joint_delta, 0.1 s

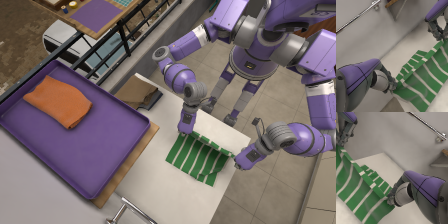R joints 85 38 -55 116 48 -90 48, 512 -88 969, -7 0 -100, 97 25 -7, 0, tips 13 39 125, 20 52 126, 4 51 126, -12 47 122. L joints 78 45 -42 118 52 -91 39, 508 153 982, -7 0 -100, -97 24 7, 0, tips 14 -46 125, 22 -49 125, 2 -49 127, -13 -47 122. Torso joints 426. Base. Camera 762 -19 1739, -33 -24 -92, -56 83 -1

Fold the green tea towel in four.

R492488495450483539473500t504522492i499486495m501494497 L496482489450479533473500t503480492i498512495m502509495r500499500 B500500500
